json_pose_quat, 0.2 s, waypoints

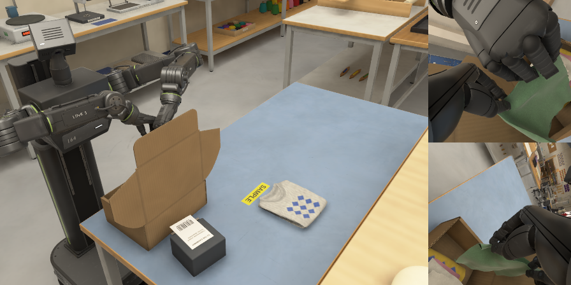R 444 57 223, 33 0 -94, -1 100 0, 0, tips 11 34 104, 19 41 105, 3 43 105, -11 39 103, -23 40 92. L 526 61 252, 42 1 -91, 0 100 0, 0, tips 14 -32 105, 17 -44 106, 2 -40 106, -11 -38 102, -23 -40 92. Base. Camera 1283 -582 882, -56 62 -55, 76 65 -4
{"right": {"position": [0.444, 0.057, 0.223], "rotation": [0.169, -0.003, 0.986, 0.000], "gripper": 0.000, "thumb": [0.011, 0.034, 0.104], "index": [0.019, 0.041, 0.105], "middle": [0.003, 0.043, 0.105], "ring": [-0.011, 0.039, 0.103], "little": [-0.023, 0.040, 0.092]}, "left": {"position": [0.526, 0.061, 0.252], "rotation": [0.212, -0.001, 0.977, 0.003], "gripper": 0.000, "thumb": [0.014, -0.032, 0.105], "index": [0.017, -0.044, 0.106], "middle": [0.002, -0.040, 0.106], "ring": [-0.011, -0.038, 0.102], "little": [-0.023, -0.040, 0.092]}, "base": [0.000, 0.000, 0.000]}

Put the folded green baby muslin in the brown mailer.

{"right": {"position": [0.445, 0.059, 0.221], "rotation": [0.128, -0.003, 0.992, 0.002], "thumb": [0.015, 0.053, 0.095], "index": [0.016, 0.031, 0.101], "middle": [0.004, 0.037, 0.102], "ring": [-0.011, 0.039, 0.102], "little": [-0.024, 0.041, 0.092]}, "left": {"position": [0.531, 0.062, 0.245], "rotation": [0.180, -0.001, 0.984, 0.003], "thumb": [0.015, -0.053, 0.096], "index": [0.016, -0.029, 0.100], "middle": [0.004, -0.033, 0.103], "ring": [-0.011, -0.039, 0.102]}}
